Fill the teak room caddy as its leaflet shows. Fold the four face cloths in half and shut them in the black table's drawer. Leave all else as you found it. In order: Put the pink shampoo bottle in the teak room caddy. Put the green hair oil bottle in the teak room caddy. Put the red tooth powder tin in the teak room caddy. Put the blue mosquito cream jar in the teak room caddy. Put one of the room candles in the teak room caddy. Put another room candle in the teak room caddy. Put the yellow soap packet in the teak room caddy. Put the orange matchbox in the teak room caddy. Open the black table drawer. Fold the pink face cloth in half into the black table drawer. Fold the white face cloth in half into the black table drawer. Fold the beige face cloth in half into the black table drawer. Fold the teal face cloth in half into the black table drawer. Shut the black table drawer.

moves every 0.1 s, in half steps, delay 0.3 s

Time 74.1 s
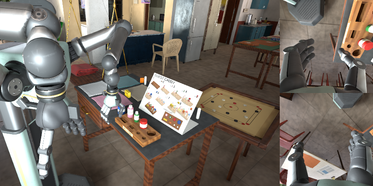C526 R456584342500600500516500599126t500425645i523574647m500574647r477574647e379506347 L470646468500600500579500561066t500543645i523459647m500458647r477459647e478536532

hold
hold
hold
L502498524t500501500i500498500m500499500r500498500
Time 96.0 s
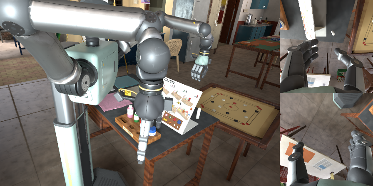C526 R509584354500600500521500598126t500425645i523574647m500574647r477574647e433506363 L604606533500600500579500561044t500532645i523470647m500470646r477470647e532524558

L540572527t500501500
L525576518t500502500e531564494
L510572508e525562508
L499570502
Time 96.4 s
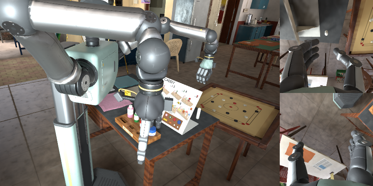C526 R509584354500600500521500598126t500425645i523574647m500574647r477574647e433506363 L613615539500600500579501561040t500529645i523472647m500471646r477472647e537531553

L496572501
L495576497e514550507
L494576493e516556504
L492574492e513552503
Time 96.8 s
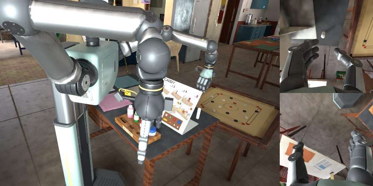C526 R509584354500600500521500598126t500425645i523574647m500574647r477574647e433506363 L616634541500600500579500561042t500531645i523471647m500471646r477471647e543545555

L492566492e509548504
L492552492e507540502
L492536492
L495518495
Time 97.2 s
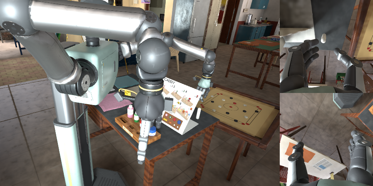C526 R509584354500600500521500598126t500425645i523574647m500574647r477574647e433506363 L615650539500600500579500561042t500531645i523471647m500471646r477471647e545556557

hold
hold
hold
L494510500
